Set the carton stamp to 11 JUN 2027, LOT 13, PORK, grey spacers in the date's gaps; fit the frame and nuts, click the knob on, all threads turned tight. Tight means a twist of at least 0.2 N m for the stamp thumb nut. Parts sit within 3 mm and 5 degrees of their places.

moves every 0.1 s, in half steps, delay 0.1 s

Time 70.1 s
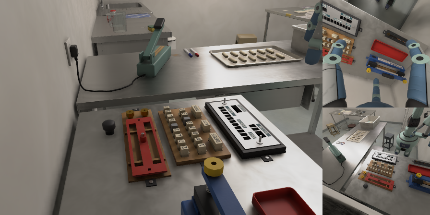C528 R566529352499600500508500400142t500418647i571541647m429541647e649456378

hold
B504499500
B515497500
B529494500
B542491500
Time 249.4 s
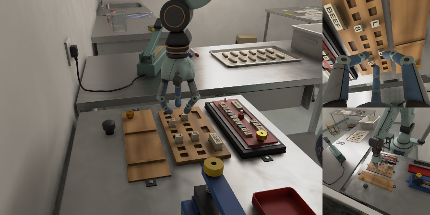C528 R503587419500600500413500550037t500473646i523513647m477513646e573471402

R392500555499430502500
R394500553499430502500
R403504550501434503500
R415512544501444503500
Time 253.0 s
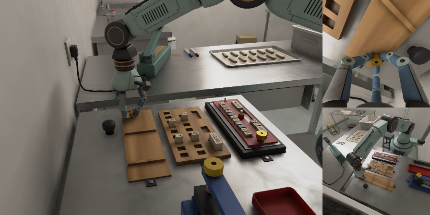C528 R468601437500600500404500472024t500480647i517510647m482510647e547508414

Rt500511495i487493493m510494494
R500498500i488493494
R500486500t500509496
R500470500
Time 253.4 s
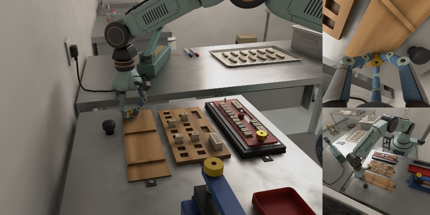C528 R469601437500600500404500472021t500482646i516510646m483509646e547508414

R504454501500498500500
R511444502500494500500t500509496i488492494m510495495
R527450504500482500500t500511495i486491493m512494494
R546464507500466500500t500512495i485490492m514493494
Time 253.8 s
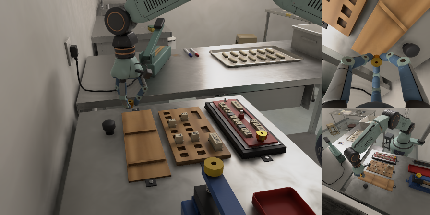C528 R471590437500600500406500465020t500482646i516510646m484509646e551500413

R573480511500450500500t500513494i484490491m514493493
R592490514500436500500
R604496518500428500500i484489491
R609498518498424499500
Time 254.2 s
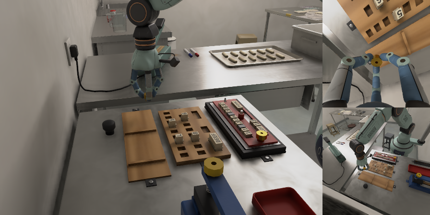C528 R487587440499600500426499433020t500483646i516510646m484509646e559487413

R610500517499424497500
R610500517501424498500
R610500517500422500500
R610500517500422500500
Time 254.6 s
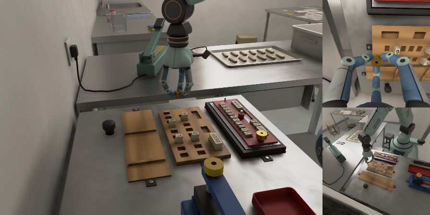C528 R514587444499600500482500402020t500483646i516510646m484509646e576471413

R609500518501422498500
R607498517501424498500
R601500515499428497500
R588502514499438497500
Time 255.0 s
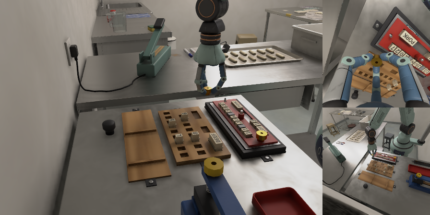C528 R537587448499600500537500407020t500483646i516510646m484509646e588463412

R563504511500454500500
R539506507500470500500
R518510502501486498500t500510495i486490492m512494494
R504510501t500508496i489492494m510496495
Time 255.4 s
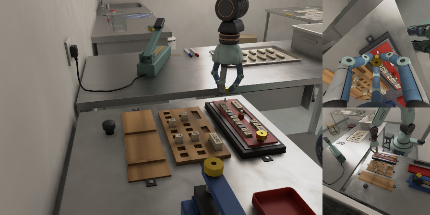C528 R547588449500600500559500419020t500483646i516509646m484509646e592461412

R500508500
hold
R500502500m509496496
hold
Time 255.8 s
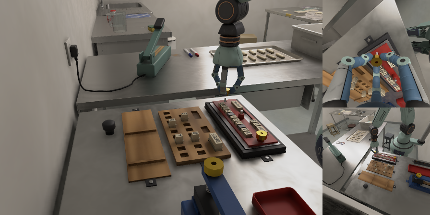C528 R547590449500600500559500419021t500482646i516509646m484510646e591461413

hold
hold
R500502500
R501506498
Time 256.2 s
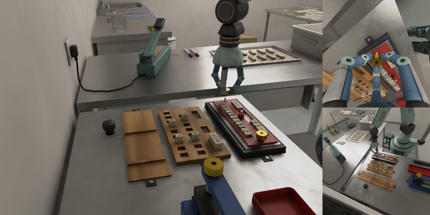C528 R547590449500600500559500419021t500482646i516509646m484510646e591461413

R501508498
R501510498
R500510500
R500510500
